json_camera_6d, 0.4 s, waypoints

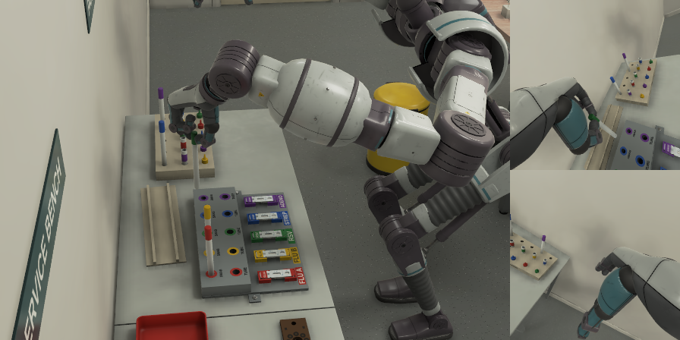R -90 -474 1981, -1 82 57, -99 5 -10, 119, tips 21 -14 152, 30 130 154, 6 130 155. L -133 -60 1501, -6 80 59, 82 38 -44, 1, tips 24 -41 133, 27 -70 136, 9 -54 81. Camera 1014, 1 -82 -57
{"right": {"position": [-0.090, -0.474, 1.981], "rotation": [0.112, 0.563, -0.819, -0.994, 0.053, -0.099], "gripper": 0.119, "thumb": [0.021, -0.014, 0.152], "index": [0.030, 0.130, 0.154], "middle": [0.006, 0.130, 0.155]}, "left": {"position": [-0.133, -0.060, 1.501], "rotation": [0.575, -0.457, 0.679, 0.816, 0.379, -0.436], "gripper": 0.001, "thumb": [0.024, -0.041, 0.133], "index": [0.027, -0.070, 0.136], "middle": [0.009, -0.054, 0.081]}}

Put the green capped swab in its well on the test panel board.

{"right": {"position": [-0.090, -0.474, 1.981], "rotation": [0.112, 0.563, -0.819, -0.994, 0.054, -0.098], "gripper": 0.119, "thumb": [0.021, -0.014, 0.152], "index": [0.030, 0.130, 0.154], "middle": [0.006, 0.130, 0.155]}, "left": {"position": [-0.108, 0.014, 1.460], "rotation": [0.574, -0.457, 0.680, 0.817, 0.373, -0.439], "gripper": 0.000, "thumb": [0.025, -0.045, 0.132], "index": [0.028, -0.066, 0.134], "middle": [0.009, -0.054, 0.081]}}
